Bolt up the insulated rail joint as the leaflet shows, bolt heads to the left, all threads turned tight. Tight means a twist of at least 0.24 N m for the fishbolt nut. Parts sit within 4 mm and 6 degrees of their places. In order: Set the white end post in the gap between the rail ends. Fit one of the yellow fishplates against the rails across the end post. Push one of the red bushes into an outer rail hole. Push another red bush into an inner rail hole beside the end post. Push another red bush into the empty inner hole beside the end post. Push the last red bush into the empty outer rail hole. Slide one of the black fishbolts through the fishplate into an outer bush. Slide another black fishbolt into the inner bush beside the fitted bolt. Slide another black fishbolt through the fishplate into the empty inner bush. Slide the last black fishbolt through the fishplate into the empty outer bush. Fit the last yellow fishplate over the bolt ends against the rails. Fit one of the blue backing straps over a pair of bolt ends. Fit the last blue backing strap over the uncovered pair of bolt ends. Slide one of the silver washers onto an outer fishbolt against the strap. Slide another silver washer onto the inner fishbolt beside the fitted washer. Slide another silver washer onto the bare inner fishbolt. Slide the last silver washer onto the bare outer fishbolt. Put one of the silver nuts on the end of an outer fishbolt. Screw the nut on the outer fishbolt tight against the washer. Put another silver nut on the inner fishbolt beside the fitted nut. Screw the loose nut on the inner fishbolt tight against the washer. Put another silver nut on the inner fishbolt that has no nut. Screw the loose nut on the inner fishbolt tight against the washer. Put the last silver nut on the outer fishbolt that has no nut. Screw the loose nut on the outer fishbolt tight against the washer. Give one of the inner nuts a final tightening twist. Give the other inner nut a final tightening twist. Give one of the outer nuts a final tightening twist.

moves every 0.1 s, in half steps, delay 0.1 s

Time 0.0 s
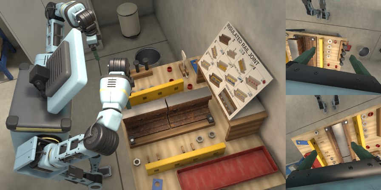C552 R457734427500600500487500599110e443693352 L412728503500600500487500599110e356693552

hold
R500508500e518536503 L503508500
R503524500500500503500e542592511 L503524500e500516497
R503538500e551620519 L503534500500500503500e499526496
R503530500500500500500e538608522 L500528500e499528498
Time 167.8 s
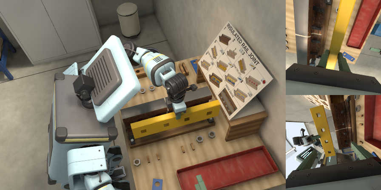C552 R528774342476500597500600500110e469752277 L510746408500600500524500403030e464701466

B486529499
B488525499
B490521499
B493516499
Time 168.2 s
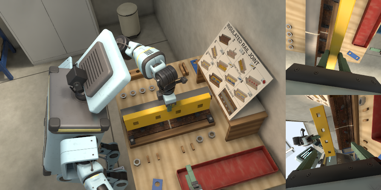C552 R519774352476500597500600500110e459752288 L501745418500600500523500403030e455701477

B496510499
hold
hold
hold
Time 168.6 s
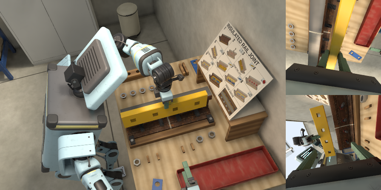C552 R516774355477500597500600500110e456752292 L499745421500600500523500403030e452701481

hold
hold
hold
hold
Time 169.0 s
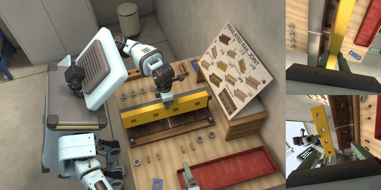C552 R517774355477500597500600500110e456752291 L499745421500600500523500403030e452701481

hold
R484498551 L513512518
R472498604 L526538536
R467498627 L530552537500498500500
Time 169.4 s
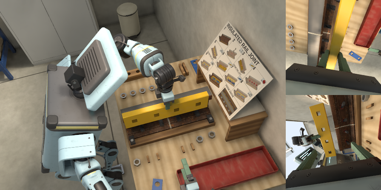C552 R514774362476500597500600500110e456752291 L501749423500600500523500403030e452702482

R466498625 L526550520
R463498622e523504517 L515546492
R465500621500500500500e532502525 L507538478
R466498622 L500516482
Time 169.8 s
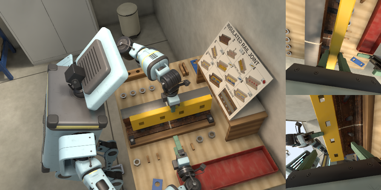C552 R508774389476500597500600500110e459753293 L507763425500600500523500403030e456709485

R468498616 L499496496
R478498572
R490498525
hold
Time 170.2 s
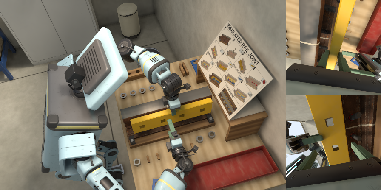C552 R503774409476500597500600500110e466755300 L507765424500600500523500403030e457711483

hold
hold
hold
R498500501
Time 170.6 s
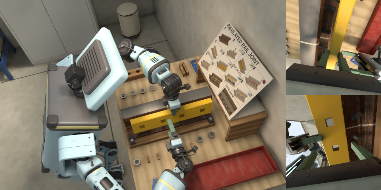C552 R503774408476500597500600500110e465755300 L507765424500600500523500403030e457711483

L497484500
hold
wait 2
R495500525
R494502548
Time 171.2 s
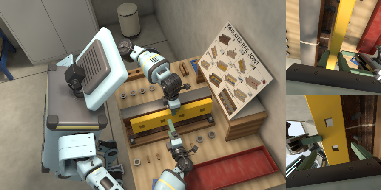C552 R503774409476500597500600500110e466755300 L507765424500600500523500403030e457711483

R492502549497498500500
R493500538
R491500529
R491498524
